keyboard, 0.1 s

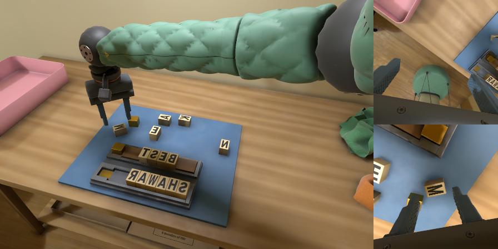R -194 435 525, 0 100 0, -91 0 -41, 54. L -436 179 422, 0 100 0, 99 0 15, 110. Camera 1305, 1 66 75, 100 -1 0

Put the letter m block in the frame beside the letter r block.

R> f2
